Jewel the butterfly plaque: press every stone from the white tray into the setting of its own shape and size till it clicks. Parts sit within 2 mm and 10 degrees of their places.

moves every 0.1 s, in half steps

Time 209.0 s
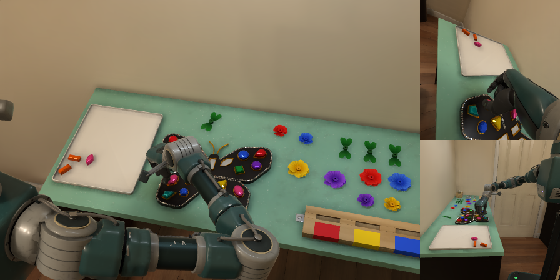C549 R454782463499600502440497580010t515529625i515564625m506544574r490541566l479539559e509726371

R392498523500496500500
R392500523500494500500
R392500523
R392500523500496500500
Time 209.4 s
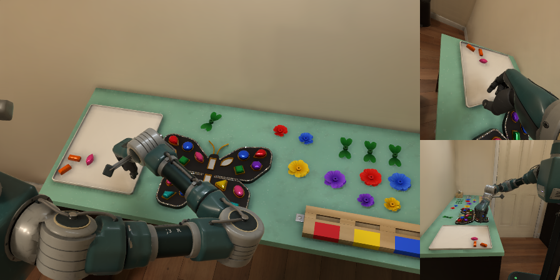C549 R434782468499600502437498578010t515529625i515564625m506544574r490541566l479539559e504734386

R393500525500496502500
R395500524500496500500
R394500523502496500500
R392498523502496500500e440520575
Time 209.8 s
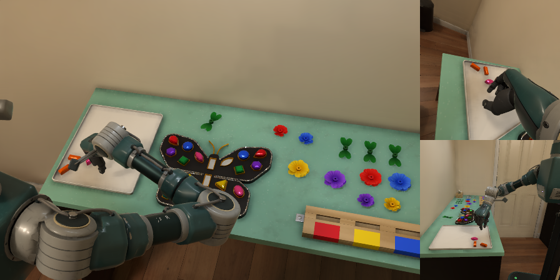C549 R409783474498600502435497576010t515529625i515564625m506544574r490541566l479539559e492741403

R394500523500496500500
R401504523500496500500
R410508520502496500500
R429514514502496500500
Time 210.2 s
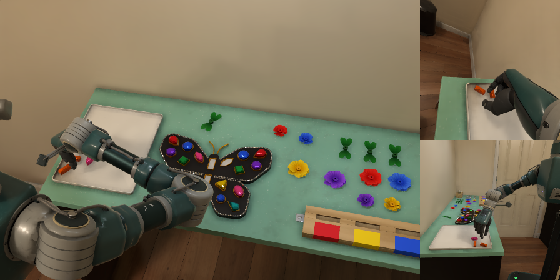C549 R388784479499600503433497574010t515529625i515564625m506544574r490541566l479539559e478745417

R453520508
R478528504
R492534501
R498528500
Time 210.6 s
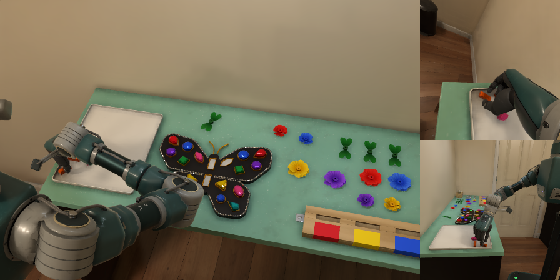C549 R384790480499600502432497573010t515529625i515564625m506544574r490541566l479539559e472748419

R500520498
hold
hold
hold
Rt500506500i500495500
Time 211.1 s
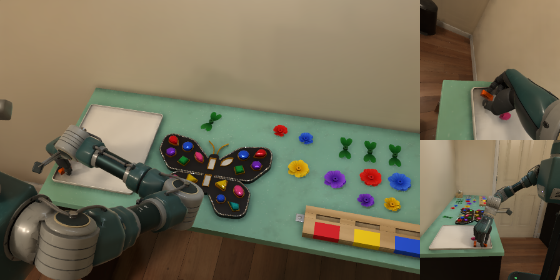C549 R384791479498600503432497573009t515529625i515564625m506544574r490541566l479539559e472749418

hold
Rt500506500i500495500
Rt500504500i500496500
Rt501505498i501495498
R498502500t501509497i502491497m500500497r500500498l500500498
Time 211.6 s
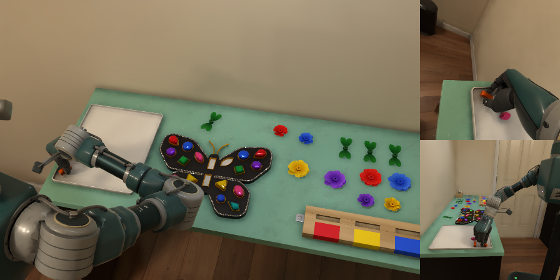C549 R384791479498600503432497573003t515534625i516559626m506544574r490541566l479539559e472749418

Rt501512496i502489496r500500497l501500497
Rt501512496m500500497r500500497
Rt501512496i501489496m500500497r500500497l501501498
Rm500500497r500500497l500500498
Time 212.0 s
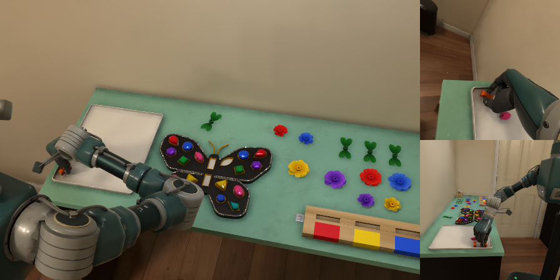C549 R384792480498600503432497573001t515535624i516559625m506544570r490540562l479540556e472749418

Rm500500497l500500498
Rm500500497r500500497l500500498
hold
R496492499500498500500m500500497r500501497l500501498
R496476499
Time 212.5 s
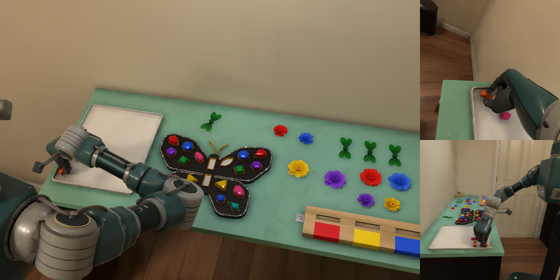C549 R384791479498600502432497573002t515535624i516559625m507544566r490541558l479540553e472749418

R512464498500496500500m500500497l500501498
R535462494500490500500m500501498r500501499
R563470489500486500500
R583478488500484500500
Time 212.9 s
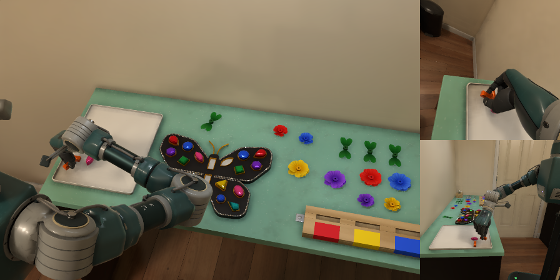C549 R392784478498600503427497568002t515535624i516559625m507545563r490542557l478541551e479744416

R597488485500484500500m500500499r499501499e573460451
R605496484500484500500
R607500483500486500500
R607500485500486500500
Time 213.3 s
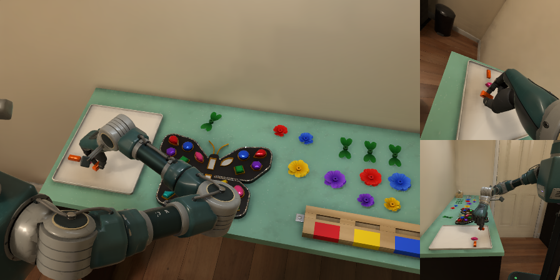C549 R411783476498600503421496561002t515535624i516559625m507545562r490543556l478541551e494736404

R607500485498484500500
R609500485498484498500
R609500483500484498500
R607498483500484500500
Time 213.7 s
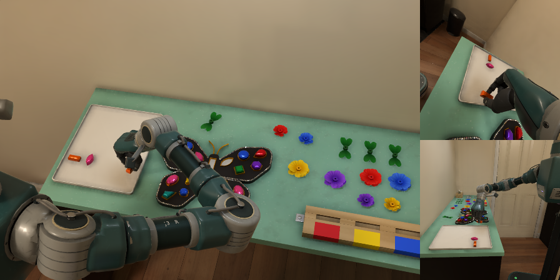C549 R438782472498600502413497550002t515535624i516559625m507545562r490543556l478541551e503731392

R607500483500484500500
R607500485500486498500
R607500485500486498500e515482471
R607500483500484498500e512482478
